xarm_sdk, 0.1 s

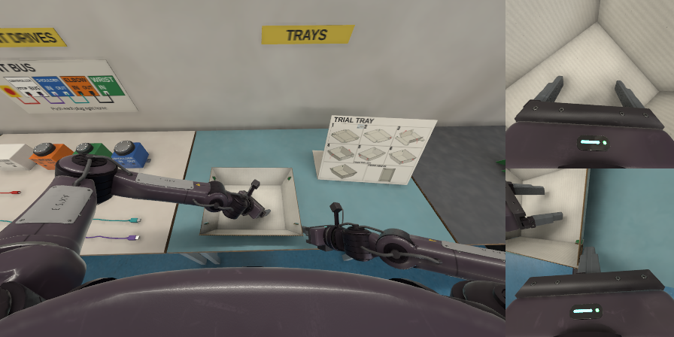R 309 -189 70, 40 40 -83, 19 -92 -35, 0. L 433 -26 25, 41 -41 -82, -70 -71 0, 100. Base. Head 0 54. Camera 128 -2 703, 59 0 -81, 0 -100 0
right.set_servo_cartesian([309.4, -189.1, 69.7, -157.1, -26.1, 1.1])
right.set_gripper_position(0)
left.set_servo_cartesian([433.2, -25.7, 25.5, 179.9, -35.2, -44.5])
left.set_gripper_position(774)
base.move(0.0, 0.0, 0.0)
head.move(0.1, 53.9)

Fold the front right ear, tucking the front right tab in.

right.set_servo_cartesian([304.3, -201.5, 74.4, -158.6, -27.7, 6.4])
left.set_servo_cartesian([433.3, -24.7, 54.0, 179.9, -35.1, -43.2])
head.move(0.3, 54.0)
